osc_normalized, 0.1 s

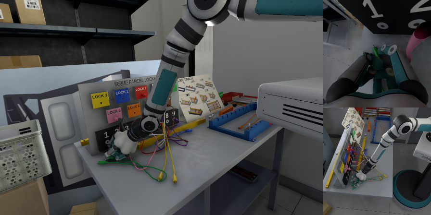R 532 578 16, 35 67 -65, -29 -58 -76, 25, tips 0 16 122, 15 -6 146, -15 -21 76, 12 -15 98, -16 -5 147. Base. Camera -133 503 386, 94 -23 -27, -25 -97 -7

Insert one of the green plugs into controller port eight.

[0.000, 0.002, -0.001, 0.000, 0.000, 0.000, 0.60, 0.000, 0.000, 0.000, 0.000, 0.000, 0.000, 0.000, 0.000, 0.000, 0.000, 0.000, 0.000, 0.000, 0.000, 0.000, 0.000, 0.000, 0.000]
